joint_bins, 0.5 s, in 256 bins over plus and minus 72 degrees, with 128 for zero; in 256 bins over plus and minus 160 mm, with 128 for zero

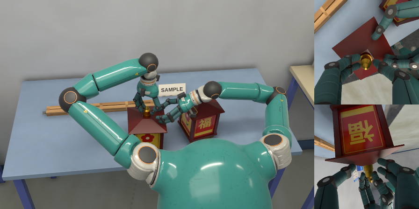R joints 103 50 -54 126 83 -45 -68, 381 131 199, 2 87 -49, -99 9 13, 50, tips 0 -34 145, 12 33 147, -12 33 147. L joints 132 80 -66 122 -58 102 -53, 382 184 228, 0 0 -100, -64 -77 0, 28, tips 0 23 145, 12 -22 146, -12 -22 146. Torso joints 361. Base. Camera -668 324 1241, 72 -12 -68, -14 -99 3

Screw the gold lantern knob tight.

128 128 128 128 128 128 128 104 128 128 128 128 128 128 128 128 128 136 129 116 127 129 124 233 56 128 128 128 128 128 128 128 128 128 129 128 128 128
